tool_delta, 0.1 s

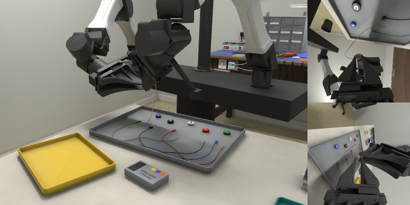R -36 189 747, 75 37 -55, 12 -89 -43, 14. L -15 190 730, -53 59 61, -59 27 -76, 17. Camera 294, 0 31 95, 100 1 0

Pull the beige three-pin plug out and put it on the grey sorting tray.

R500499500500500500487 L500500500500500500490
